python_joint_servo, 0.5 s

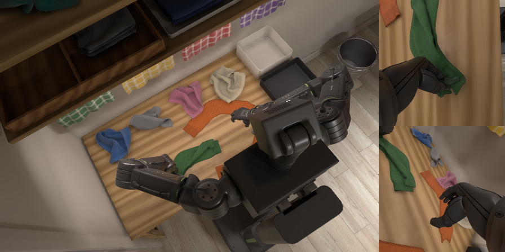R joints 44 53 -98 123 4 -51 69, 357 -117 952, 0 0 -100, 87 50 0, 50, tips 13 8 105, 18 71 105, 3 71 105, -10 71 102, -23 72 91. L joints 73 40 -146 92 59 -30 26, 316 303 837, -39 50 -77, -48 61 64, 0, tips 12 -28 105, 18 -40 105, 5 -40 105, -11 -38 102, -24 -40 92. Torso joints 935. Base. Camera -42 253 2288, 36 -11 -93, -51 -85 -10
right.servo_j([0.774, 0.925, -1.704, 2.140, 0.070, -0.898, 1.199])
right.gripper.move(0.050)
right.move_thumb(0.013, 0.008, 0.105)
right.move_index(0.018, 0.071, 0.105)
right.move_middle(0.003, 0.071, 0.105)
right.move_ring(-0.010, 0.071, 0.102)
right.move_little(-0.023, 0.072, 0.091)
left.servo_j([1.279, 0.698, -2.541, 1.603, 1.024, -0.520, 0.451])
left.gripper.move(0.000)
left.move_thumb(0.012, -0.028, 0.105)
left.move_index(0.018, -0.040, 0.105)
left.move_middle(0.005, -0.040, 0.105)
left.move_ring(-0.011, -0.038, 0.102)
left.move_little(-0.024, -0.040, 0.092)
torso.move(0.935)
base.move(0.000, 0.000, 0.000)

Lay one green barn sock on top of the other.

right.servo_j([0.774, 0.926, -1.704, 2.140, 0.069, -0.898, 1.200])
right.move_middle(0.003, 0.071, 0.106)
right.move_little(-0.023, 0.073, 0.091)
left.servo_j([1.177, 0.582, -2.409, 1.439, 1.257, -0.770, 0.259])
left.move_thumb(0.017, -0.065, 0.086)
left.move_index(0.015, -0.020, 0.094)
left.move_middle(0.004, -0.031, 0.100)
left.move_little(-0.023, -0.041, 0.092)
